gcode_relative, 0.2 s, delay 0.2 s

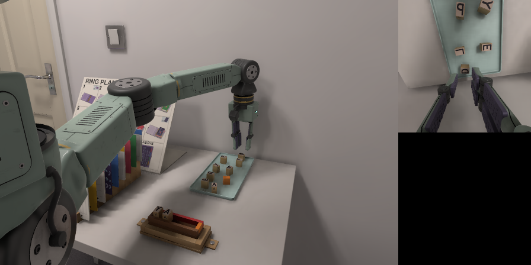R 907 -78 68, 10 -2 -99, 14 99 0, 27. Base. Camera 116 -279 387, 86 40 -33, 42 -91 0

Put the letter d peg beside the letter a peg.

G91 G1 X0.4 Y0.3 Z-13.3
